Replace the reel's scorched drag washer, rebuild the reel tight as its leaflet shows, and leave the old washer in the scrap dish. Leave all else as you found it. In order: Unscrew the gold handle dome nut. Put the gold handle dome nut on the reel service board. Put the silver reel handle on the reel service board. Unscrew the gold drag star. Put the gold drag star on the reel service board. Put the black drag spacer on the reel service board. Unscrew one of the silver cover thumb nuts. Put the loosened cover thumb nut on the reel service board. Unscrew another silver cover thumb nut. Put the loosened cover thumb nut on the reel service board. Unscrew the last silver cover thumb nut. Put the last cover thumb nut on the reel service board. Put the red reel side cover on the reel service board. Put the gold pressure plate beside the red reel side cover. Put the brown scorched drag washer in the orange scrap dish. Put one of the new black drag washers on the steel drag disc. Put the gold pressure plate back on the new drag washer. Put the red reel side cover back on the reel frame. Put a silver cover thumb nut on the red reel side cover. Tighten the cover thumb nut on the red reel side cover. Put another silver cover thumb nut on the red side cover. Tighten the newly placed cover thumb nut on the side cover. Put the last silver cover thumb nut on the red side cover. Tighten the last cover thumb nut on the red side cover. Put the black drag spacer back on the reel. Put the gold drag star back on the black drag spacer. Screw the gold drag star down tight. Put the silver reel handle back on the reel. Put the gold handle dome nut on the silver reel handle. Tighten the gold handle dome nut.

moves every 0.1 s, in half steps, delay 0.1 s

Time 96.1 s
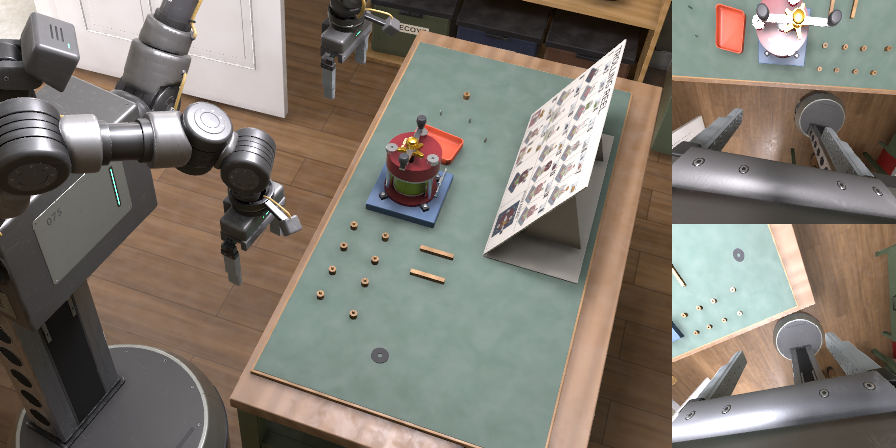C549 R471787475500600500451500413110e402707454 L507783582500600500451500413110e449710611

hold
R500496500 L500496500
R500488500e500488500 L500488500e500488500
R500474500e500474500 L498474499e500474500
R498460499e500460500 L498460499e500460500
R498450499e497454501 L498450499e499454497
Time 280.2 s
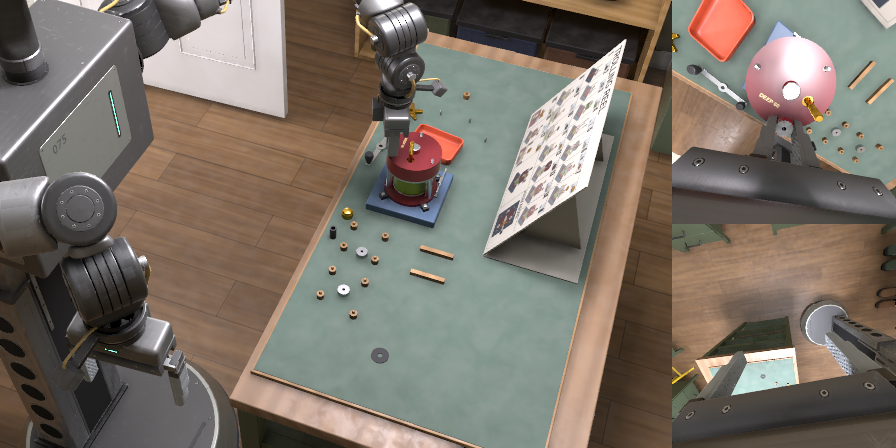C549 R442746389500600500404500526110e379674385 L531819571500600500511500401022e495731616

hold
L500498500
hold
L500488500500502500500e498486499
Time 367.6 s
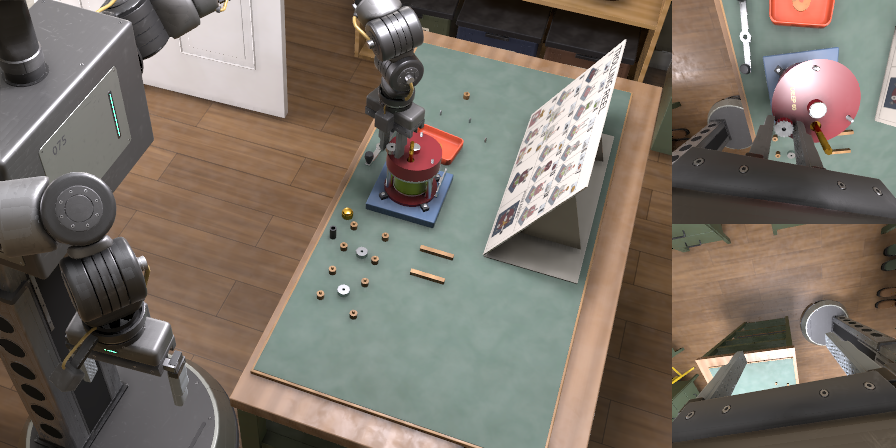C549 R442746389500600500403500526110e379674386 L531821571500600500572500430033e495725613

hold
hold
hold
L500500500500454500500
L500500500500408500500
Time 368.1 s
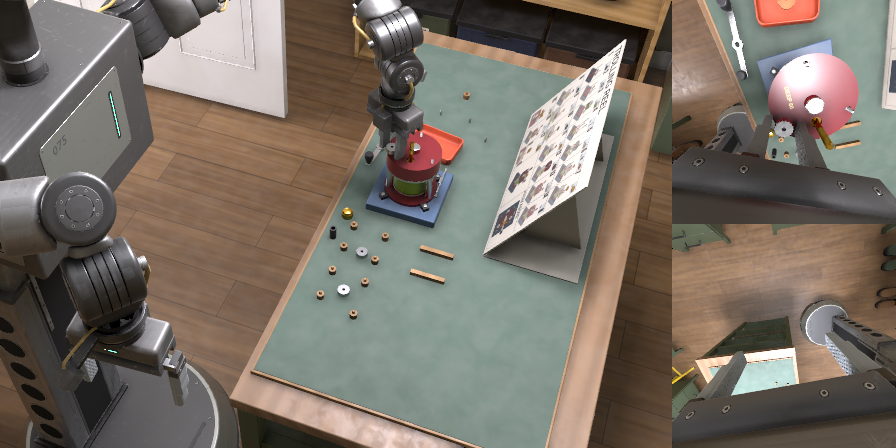C549 R442746389500600500403500526110e379674386 L531821571500600500568500427033e495724613

L499500502500382500500e501510503
L499500502500380500500
L500500500500380500500
L498500499500380500500
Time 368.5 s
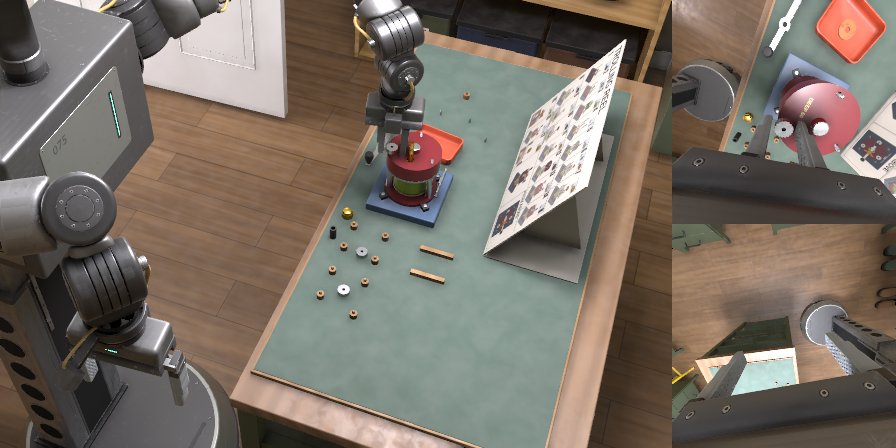C549 R442746389500600500403500526110e379674386 L531821572500600500600500507033e495727614

L498500499500378500500
L500500500500378500500e501512503
L500500500500378500500
L500500500500380500500
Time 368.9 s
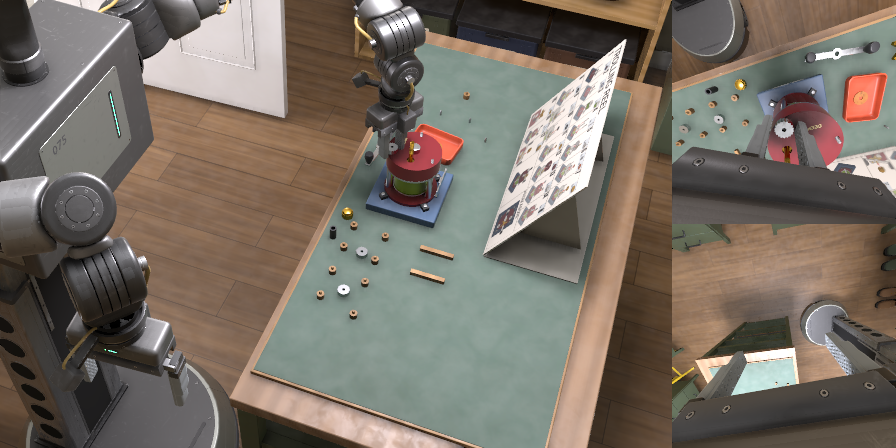C549 R442746389500600500403500526110e379674386 L531821571500600500561500579033e495730615

L500500500500380500500
L500500500500378500500e500502500
L500500500500380500500e500488496
L500500500500378500500
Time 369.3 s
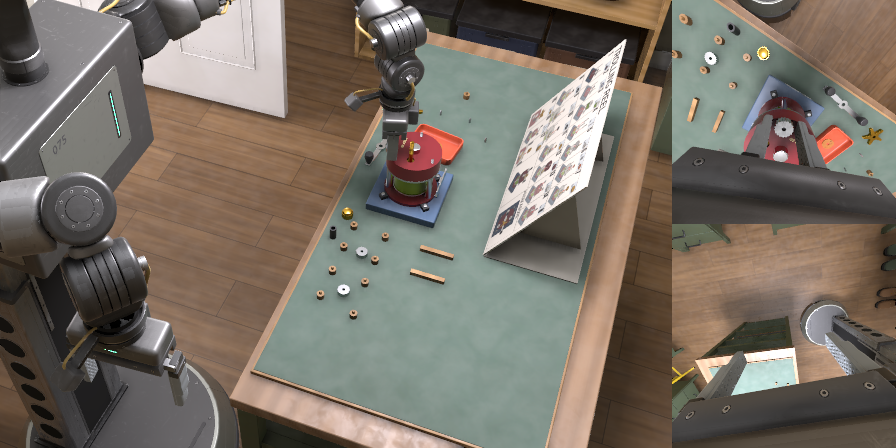C549 R442746389500600500403500526110e379674386 L531821572500600500483500599033e495731615

L500498500500378500500
L500500500500378500500e501498498
L500500500500380500500
L500498500500380500500e501498498
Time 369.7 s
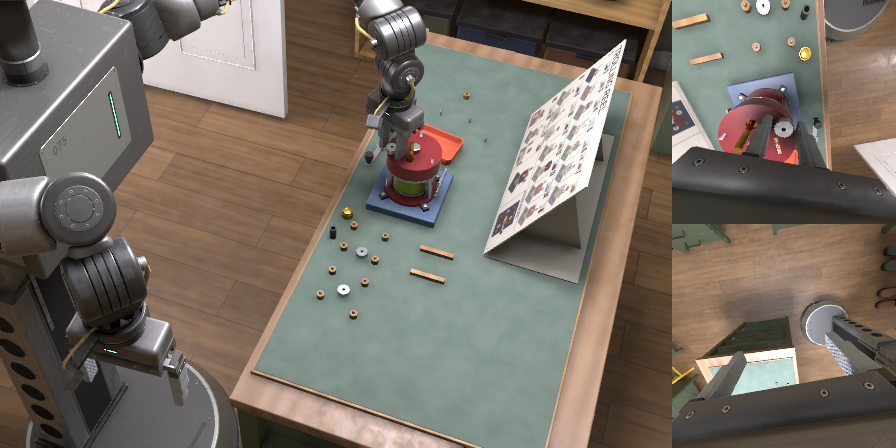C549 R442745389500600500403500526110e379674386 L531821572500600500422500562033e495731615

L497500501500380500500
L500500500500380500500e500496500
L500500500500378500500
L500500500500386500480e500498500
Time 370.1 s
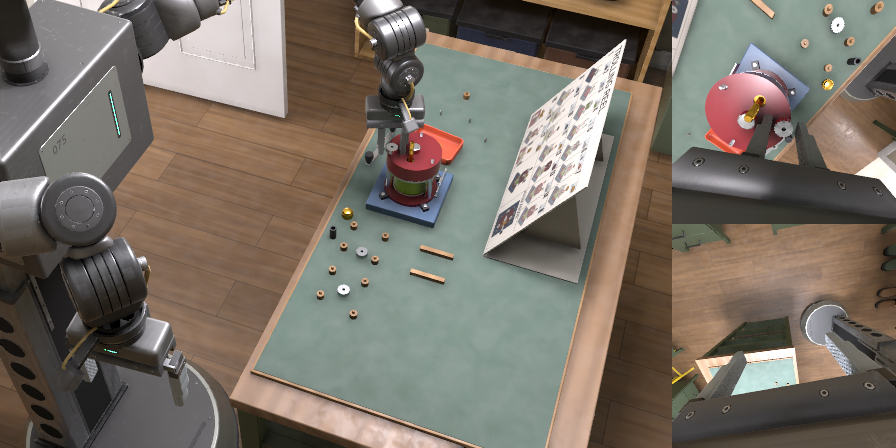C549 R442746389500600500403500526110e379674386 L531821572500600500401500485033e495731616

L498500499500426500500
L500500500500468500500
hold
hold
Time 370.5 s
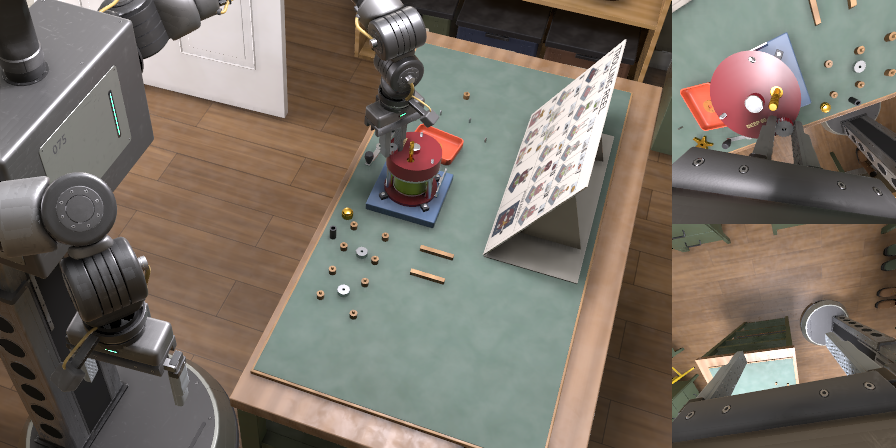C549 R442746389500600500403500526110e379674386 L531821572500600500417500444022e495731615

hold
L500498500500546500500
L500500500500592500500
L500500500500618500500e500486496
L500498500500618500500
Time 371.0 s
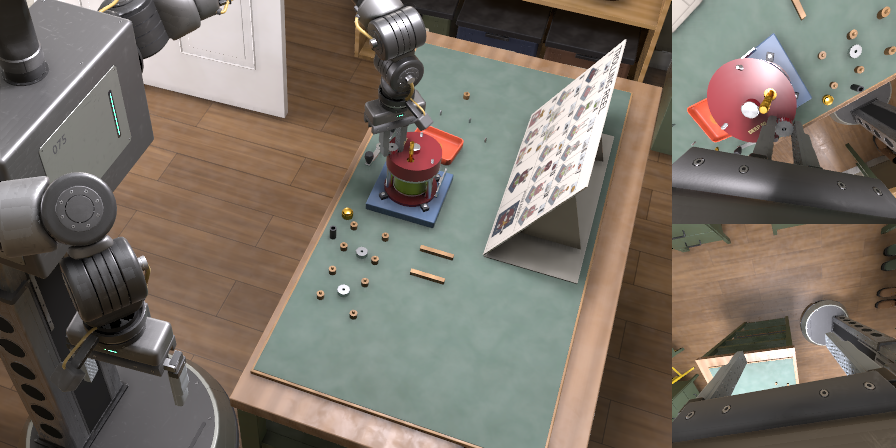C549 R442746389500600500403500526110e379674386 L531821572500600500402500480022e495730615

L498500499500618500500
L498500499500618500500e501486494
L498500499500620500500
L498498499502620501500
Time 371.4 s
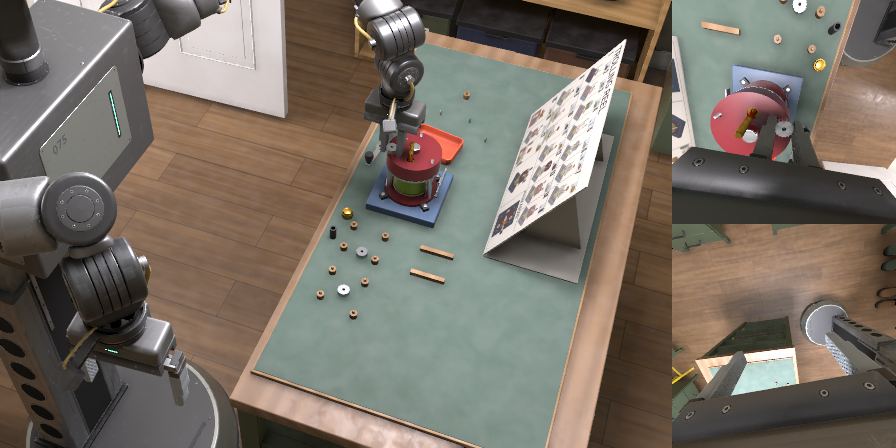C549 R442745389500600500403500526110e379674386 L531821572500600500413500549022e495728615

L498500499502620501500
L498500499500620500500
L498500499500620500500
L497498501500614500500
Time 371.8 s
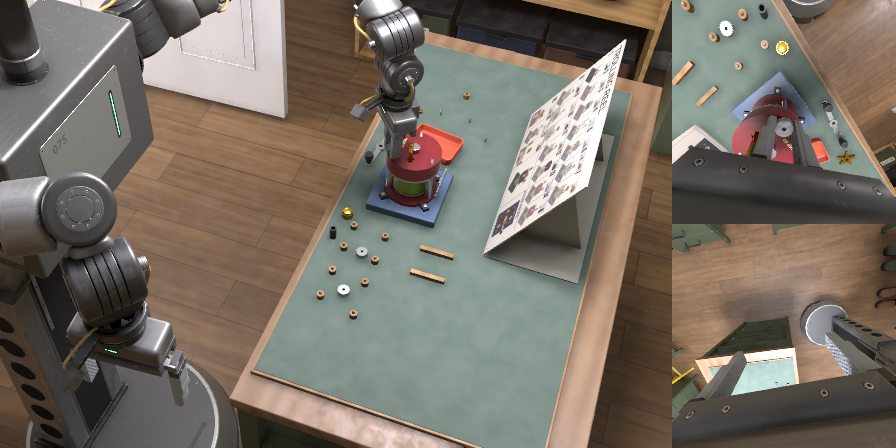C549 R442746389500600500403500526110e379674386 L531821572500600500477500597022e495726614

L497500501500596500500e500502500
L497500501500574500500e500514504
L500500500500560500500
L500500500500554500500
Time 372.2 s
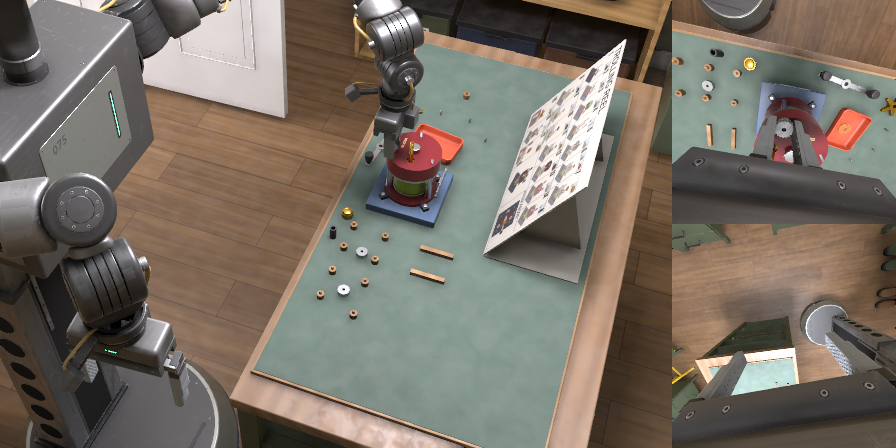C549 R442746389500600500403500526110e379674386 L531821571500600500542500591022e495726614

L500500500500542500500
L500500500500528500500
L500500500500520500500
L500500500500520500500
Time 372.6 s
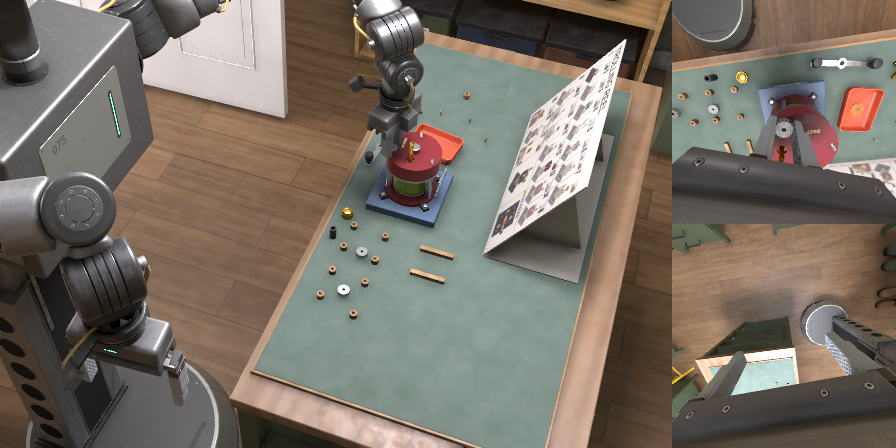C549 R442746389500600500403500526110e379674386 L531821572500600500566500575022e495726614

L500500500500494500500
hold
hold
hold
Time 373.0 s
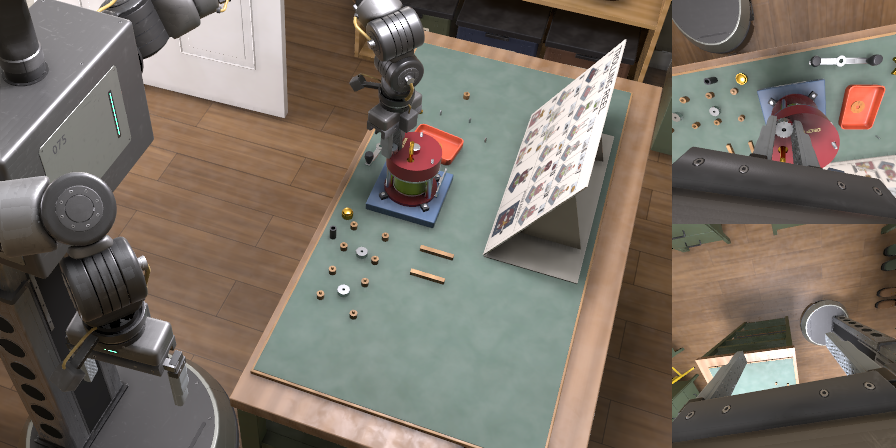C549 R442746389500600500403500526110e379674386 L531821572500600500567500574022e495727614

hold
L500500500500518500500
L500500500500538500500
L500500500500550500500
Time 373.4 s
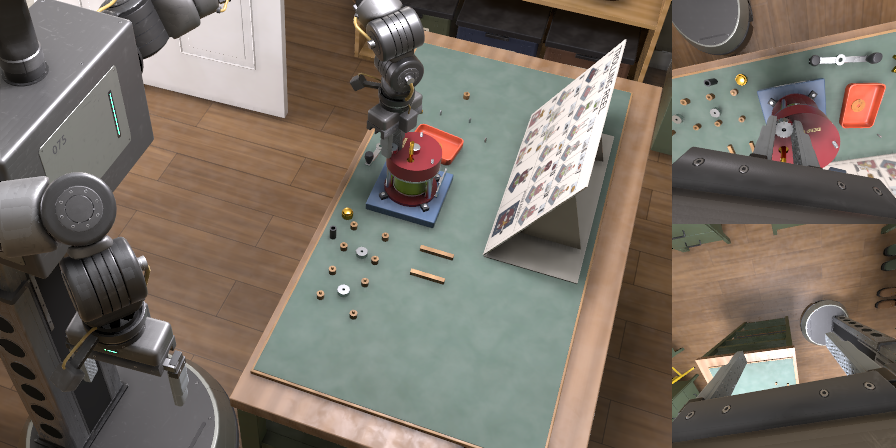C549 R442746389500600500403500526110e379674386 L531821572500600500572500569022e495726614

L500500500500552500500
L500500500500552500500e500508504
L500500500500548500500
L500500500500532500500
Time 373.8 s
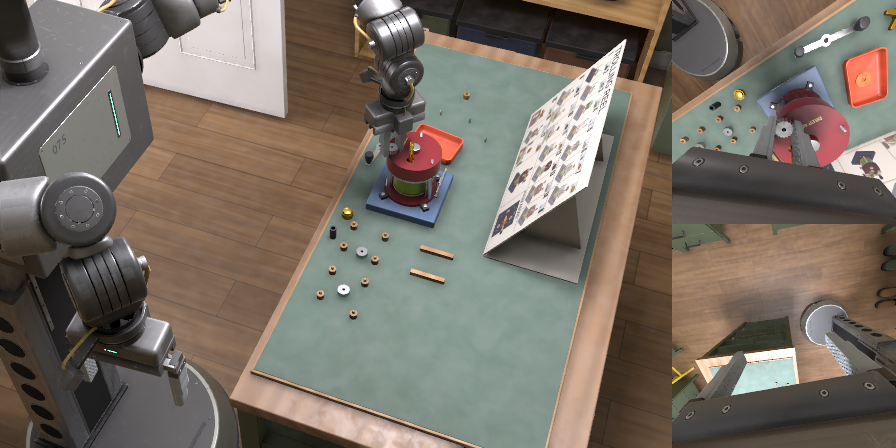C549 R442746389500600500403500526110e379674385 L531821571500600500592500538022e495727614

L500500500500516500500
hold
hold
L500500500500502500511
hold
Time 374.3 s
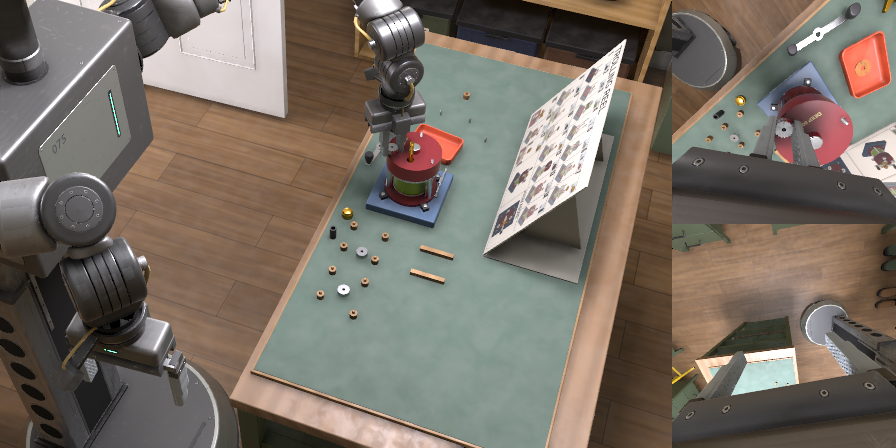C549 R442746389500600500403500526110e379674385 L531821571500600500595500532022e495727614

hold
hold
L500496500
L499478502
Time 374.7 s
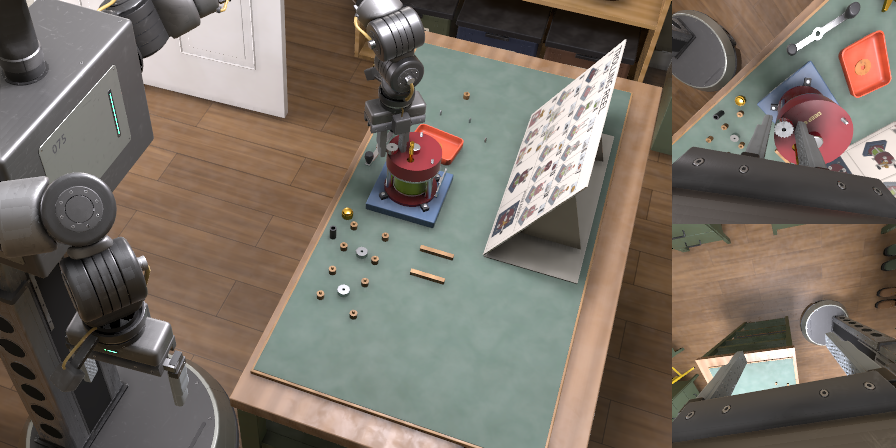C549 R442746389500600500403500526110e379674385 L531821571500600500595500532033e495727614

L498458499500498500500
L494446488500480500500
L490448471500458500500
L479472439500430500500
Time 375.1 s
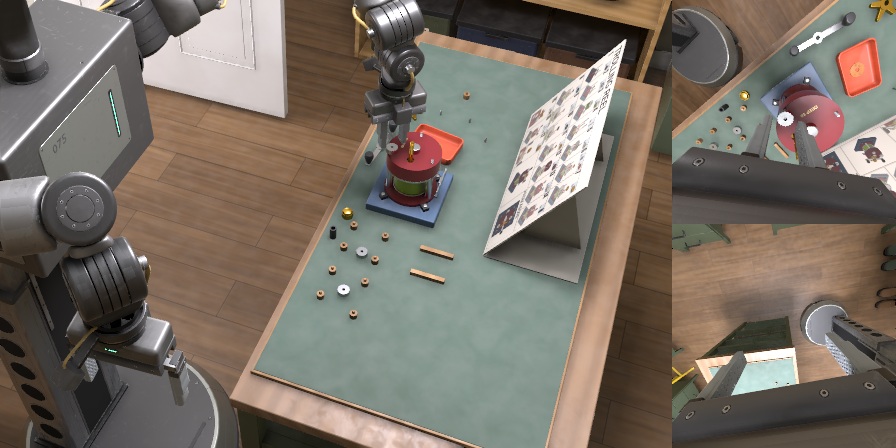C549 R442745389500600500403500526110e379674385 L531813570500600500592500540033e494724615

L469500407500408500500e526500446
L462528391500394500500e535514428
L462542386500388500500e537522418
L461550388500386500500
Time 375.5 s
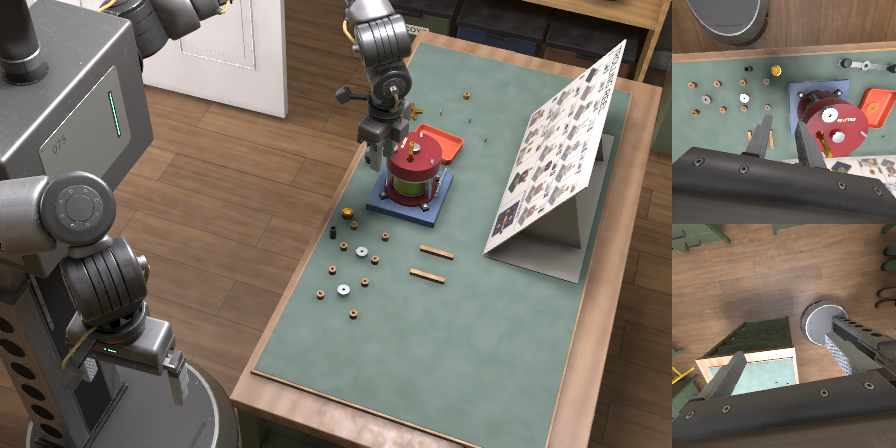C549 R442746389500600500403500526110e379674386 L524815549501600500542499591033e500725601

L461556392497384501500
L460562394497384501500
L462566395498384499500e524540400
L465568399500386500500e517540395
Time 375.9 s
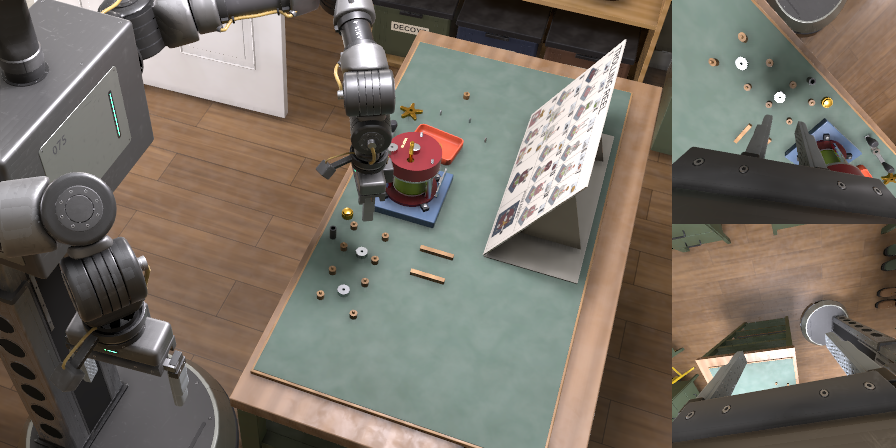C549 R442745389500600500403500526110e379674386 L517825531500600500475500597033e505732588

L466570401500388500500e511550399
L469570412500408500500
L473568427498434499500
L481556451498464499500
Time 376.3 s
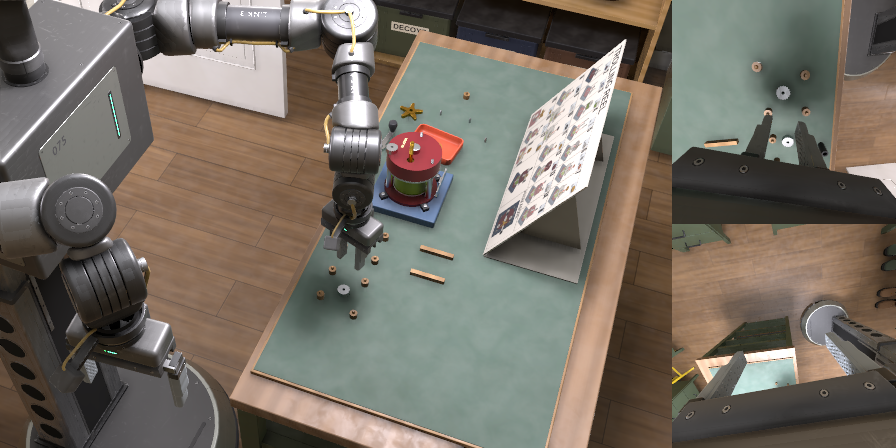C549 R442746389500600500403500526110e379674386 L510839512500600501419500559033e508742568

L489542472
L496522489
L499508497500500500500
hold
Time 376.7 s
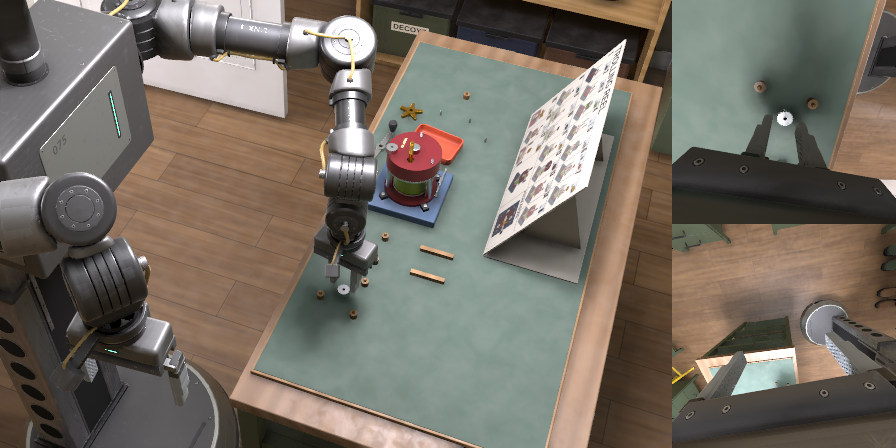C549 R442746389500600500403500526110e379674386 L508847506500600500413500550033e507750560

hold
hold
L502518501
L500536500
L499540502
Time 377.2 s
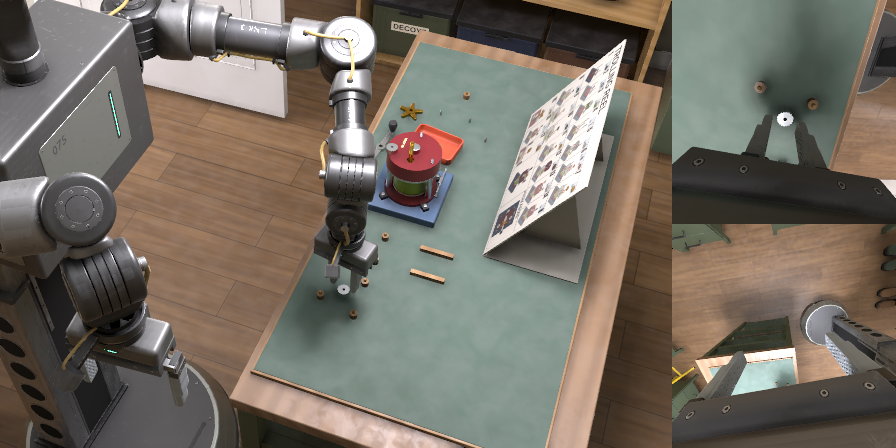C549 R442746389500600500403500526110e379674386 L508849506500600500413500550033e507752559

L500528500
L500514500
hold
hold
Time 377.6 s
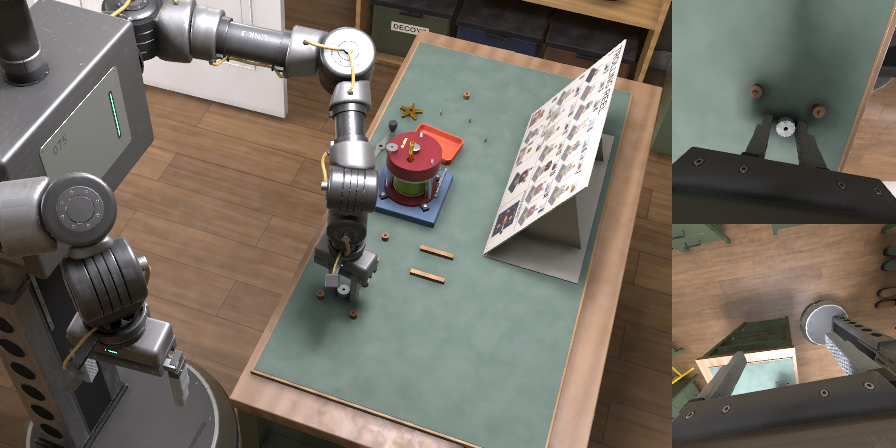C549 R442746389500600500403500526110e379674386 L508854506500600500413500550033e507755559

L500500500500500500480
hold
hold
hold
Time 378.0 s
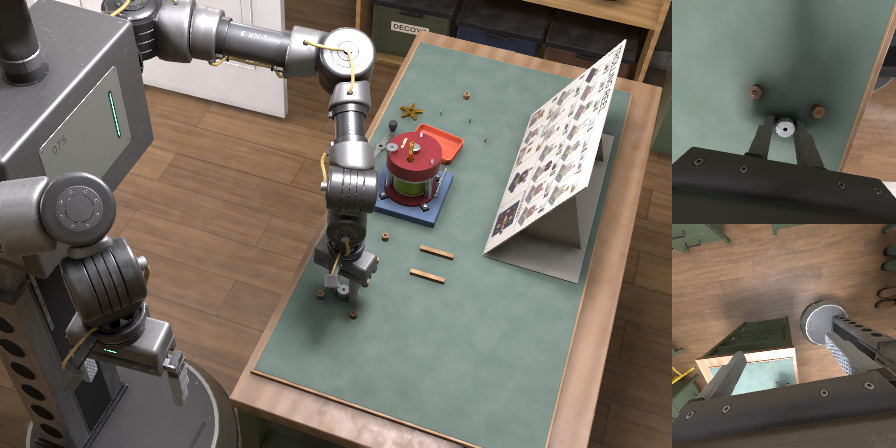C549 R442746389500600500403500526110e379674386 L508854506500600500413500550023e507755559

hold
hold
L501476503500494500500
L504450506500482500500
L520422527500448500500e507452537
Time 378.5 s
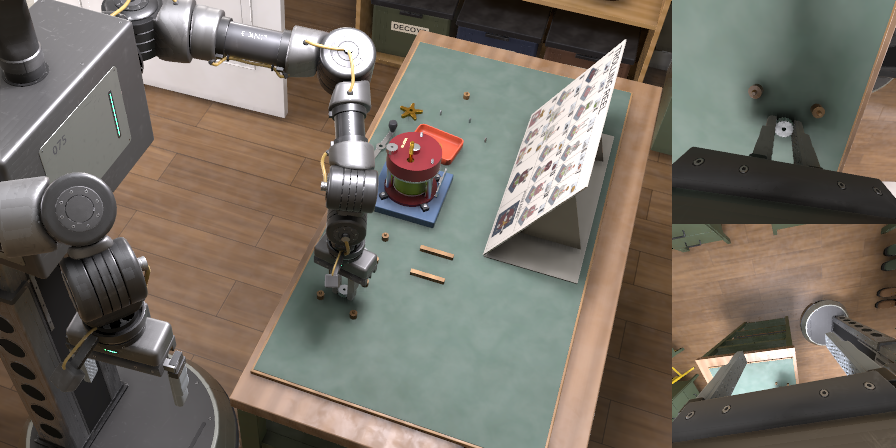C549 R442746389500600500403500526110e379674386 L508853506500600500413500548022e507754559

L537410551500414500500e506440561
L556412573500394500500e505430578
L562424588500390500500e498428579
L569430596500388500500e492438581
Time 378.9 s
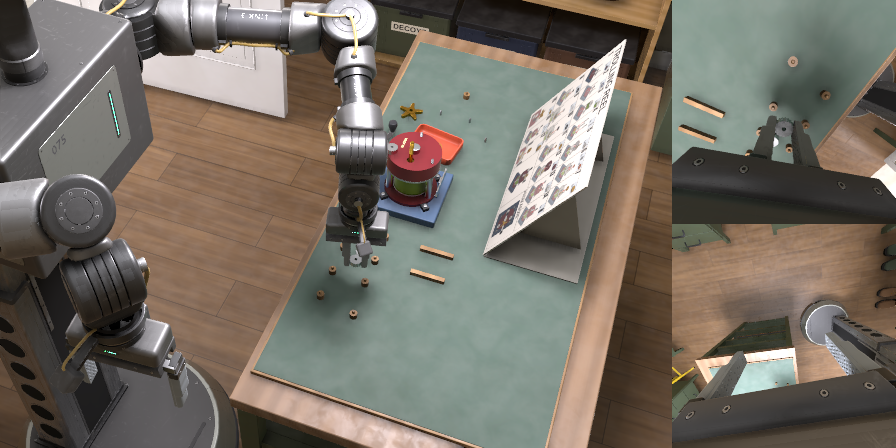C549 R442746389500600500403500526110e379674386 L515836515501600500400501500022e508743570

L573438597499386502500e488444576
L574444600499386502500e485460573
L576448601500386500500e483460563
L577456604501386498500e484468552
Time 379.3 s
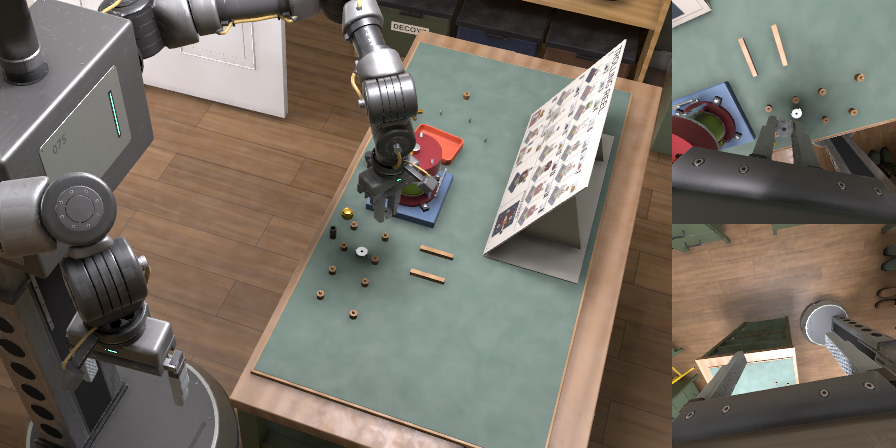C549 R442746389500600500403500526110e379674386 L529823534500600499429499430022e506732586

L577460604501392498500e487478540
L573472597500410500500
L566484589500430500500
L548500566502460501500
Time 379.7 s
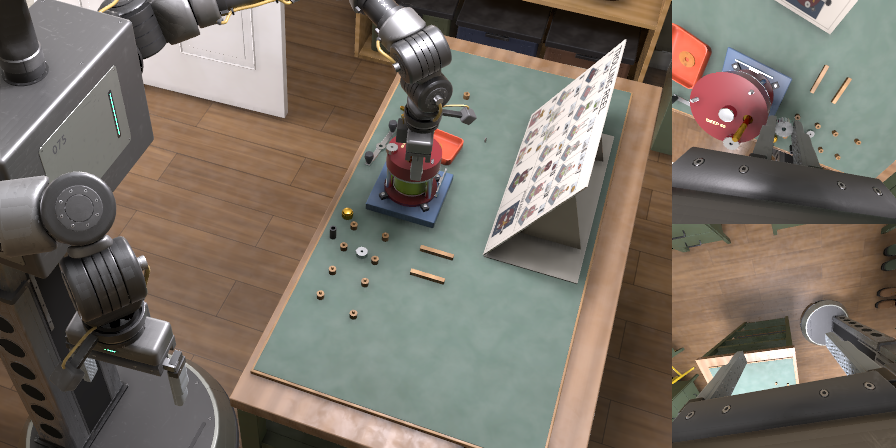C549 R442745389500600500403500526110e379674386 L546815557500600499500499400022e502728596

L530512539
L512514517
L505506504501502498500
hold
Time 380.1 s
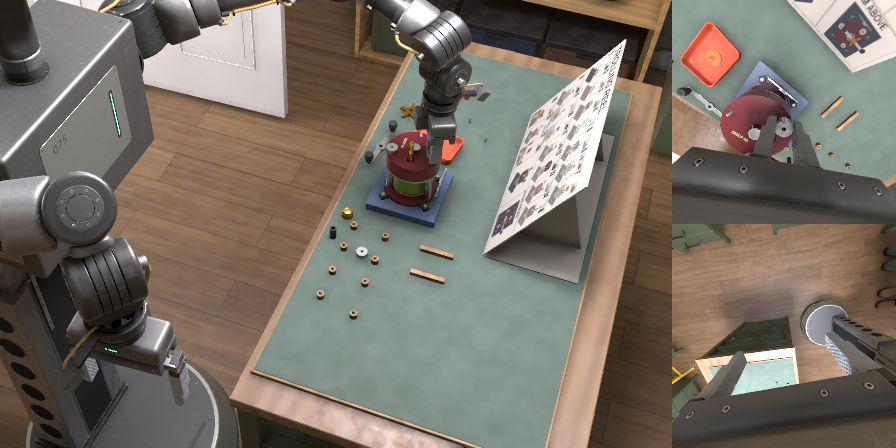C549 R442746389500600500403500526110e379674386 L551817564499600500512500401022e503730596

hold
hold
hold
L498502499
L498506499
